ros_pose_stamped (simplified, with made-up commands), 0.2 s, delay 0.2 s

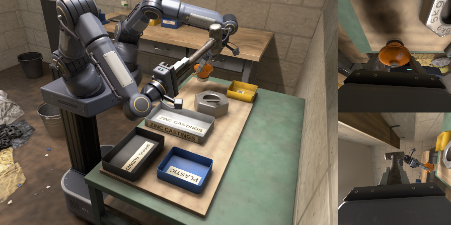R 538 -189 1171, 26 92 29, 7 28 -96, 25. L 495 168 1024, -39 3 -92, -11 -99 1, 84. Base. Camera 812 -927 1501, -34 77 -55, 90 43 4
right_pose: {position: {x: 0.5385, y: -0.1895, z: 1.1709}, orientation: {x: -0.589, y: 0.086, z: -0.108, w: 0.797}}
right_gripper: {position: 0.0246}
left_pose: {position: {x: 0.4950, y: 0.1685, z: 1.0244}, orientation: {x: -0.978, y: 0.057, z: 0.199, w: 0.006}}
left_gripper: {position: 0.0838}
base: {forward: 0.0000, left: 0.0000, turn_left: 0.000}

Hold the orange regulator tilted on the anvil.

right_pose: {position: {x: 0.5385, y: -0.1889, z: 1.1745}, orientation: {x: -0.565, y: 0.082, z: -0.110, w: 0.814}}
right_gripper: {position: 0.0000}
left_pose: {position: {x: 0.5235, y: 0.1299, z: 1.0451}, orientation: {x: -0.993, y: 0.091, z: 0.038, w: -0.057}}
left_gripper: {position: 0.0744}
